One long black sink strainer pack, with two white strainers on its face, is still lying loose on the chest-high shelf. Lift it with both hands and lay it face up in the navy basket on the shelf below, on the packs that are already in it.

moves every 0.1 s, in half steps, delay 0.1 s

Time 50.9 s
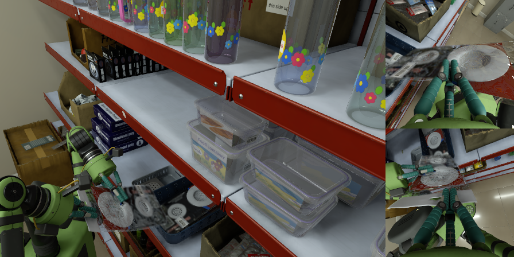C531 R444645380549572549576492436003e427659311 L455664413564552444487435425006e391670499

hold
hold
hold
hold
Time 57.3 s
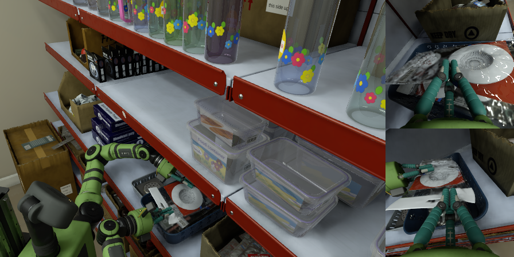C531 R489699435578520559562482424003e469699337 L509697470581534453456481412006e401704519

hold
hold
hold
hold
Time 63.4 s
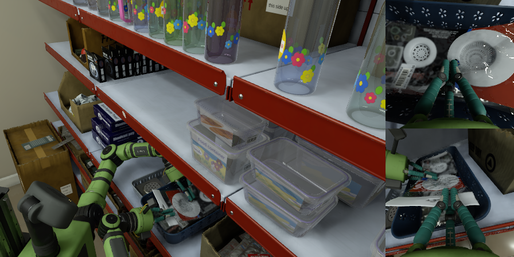C531 R490704437580527553559473424005e468696342 L509714470553570452460471413005e419703519

hold
hold
hold
hold
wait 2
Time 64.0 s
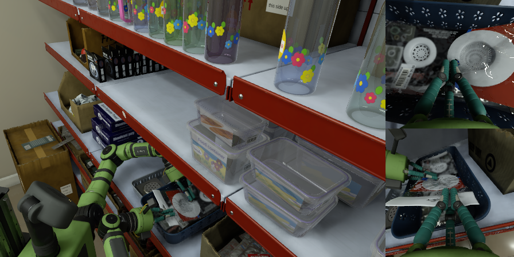C531 R490704437580527553559473424005e468696342 L509714470553570452460471413005e419703519

hold
hold
hold
hold
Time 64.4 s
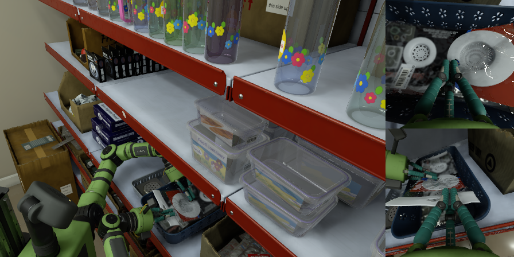C531 R490704437580527553559473424005e468696342 L509714470553570452460471413005e419703519

hold
hold
hold
hold
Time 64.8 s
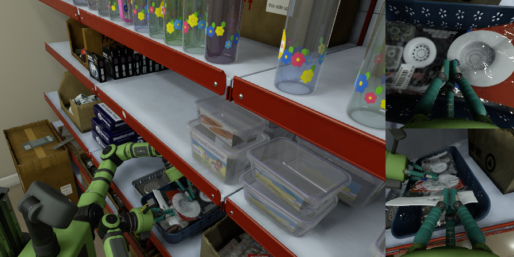C531 R490704437580527553559473424005e468696342 L509714470553570452460471413005e419703519

hold
hold
hold
hold
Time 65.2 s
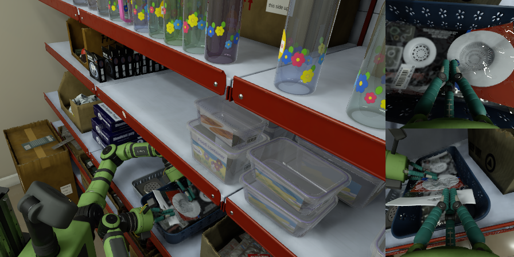C531 R490704437580527553559473424003e468696342 L509714470553570452460471413005e419703519

hold
hold
hold
hold
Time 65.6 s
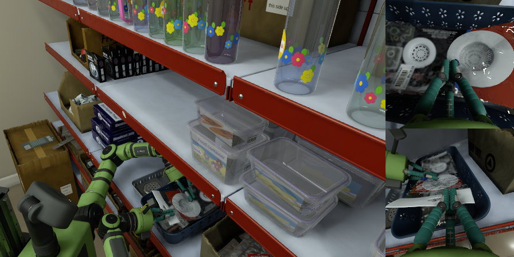C531 R490704437580527553559473424002e468696342 L509714470553570452460471413005e419703519

hold
hold
hold
hold
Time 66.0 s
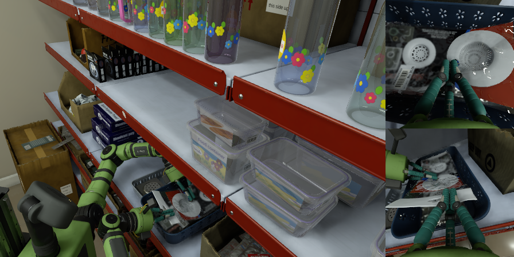C531 R490704437581527553559473424002e468696342 L509714470553570452460471413005e419703519

hold
hold
hold
hold
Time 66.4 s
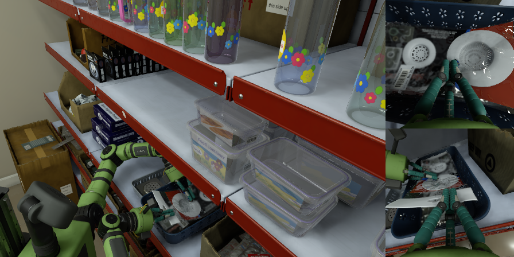C531 R490704437581527553559473424002e468696342 L509714470553570452460471413005e419703519

hold
hold
R502500500500500500523 L500500500500500500527
hold
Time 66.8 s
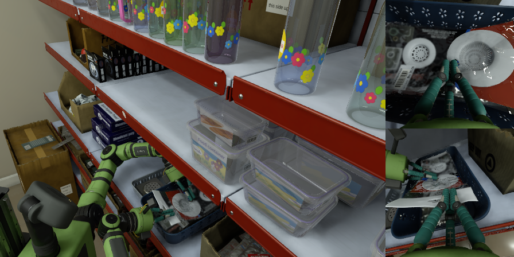C531 R490704437581527553559473424002e468696342 L509714470553570452460471413005e419703519

hold
hold
R500500500
hold
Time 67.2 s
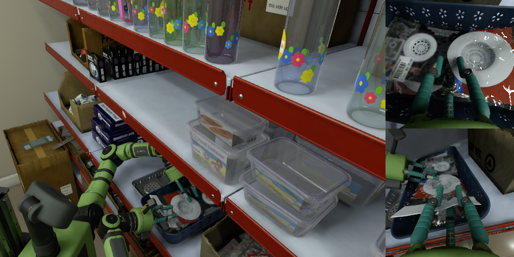C531 R490704437581527553559473424029e468696342 L509714470554570452460471413033e419703519

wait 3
R492498497500498500500 L492494507
R481494489500496500500 L483484515498500498500e494524506
R473490482500494500500 L473474522496500496500e493536509
R468486478500492500500 L470468526493500492500e481534509
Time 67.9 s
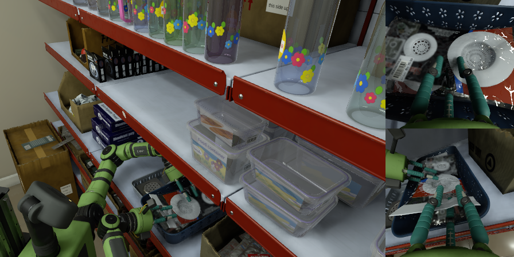C531 R489703436580527554560473425029e468696341 L508713471554569452460471413033e418706520

R468486476500488500500 L470466526491498489500e460512505
R472486474500484500500 L468466526489498487500
R474486474500482500500 L468466528487496483500
R476486474500482498500 L466466530485494483500
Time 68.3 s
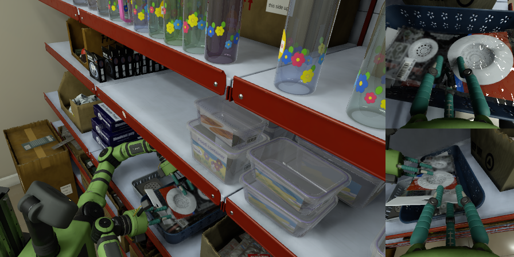C531 R484701433576527559565473429029e468696335 L503707475558564449459469414033e410706520

R481490479500484498500 L474474526487494485500
hold
hold
hold
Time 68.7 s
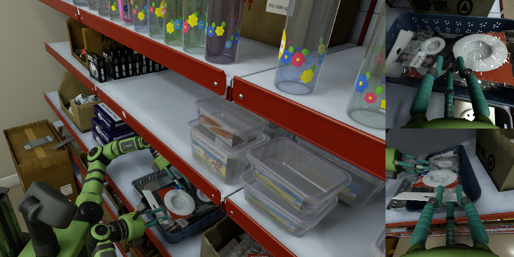C531 R481699429572527564570472434029e468697330 L499703478564556447459467415033e402706520

hold
hold
hold
hold
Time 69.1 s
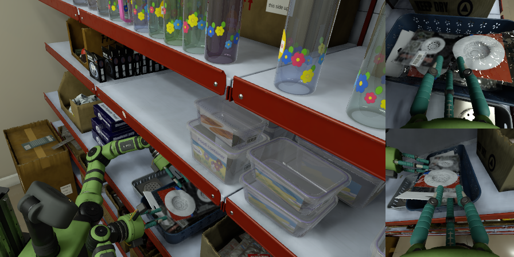C531 R481699429571527565570472434029e468697329 L499703479564555447459467415033e402706520

hold
hold
hold
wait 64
R510502505495504508500 L510504503502494502500
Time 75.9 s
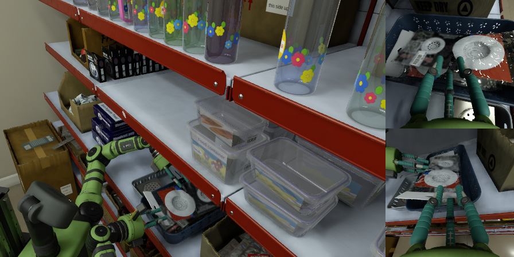C531 R481699429571527565570472434029e468697329 L499703479564555447459467415033e402706520

R523506510489508515500 L523508508504486506500
R533508516485510519500 L533512514507480510500
R537512517483510519500 L537516515507478512500
R537518515481508521500 L535518514509480513500
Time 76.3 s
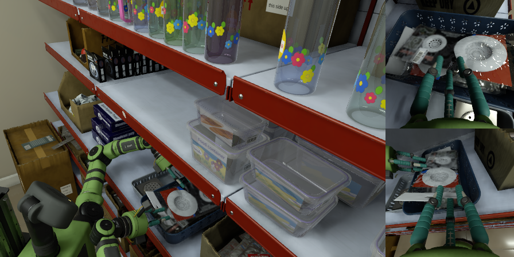C531 R485701431571537560569474433029e468695333 L503705480566559454467468411033e405704520

R535522514480506523500 L533522512511486515500
R529522510482504523500 L529526508513492519500
R520520505483502521500 L525526508511496519500e552500500
R504508496489500515500 L516524505509498515500e538500499
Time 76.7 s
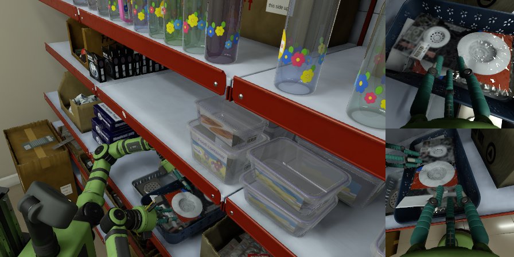C531 R490704433568551553571476433029e467694337 L508709482562568462476471408033e413703519

R489494485 L510518503
R476482478 L504514502
R474478476 L502510502502500502500
R481484481 L500508500
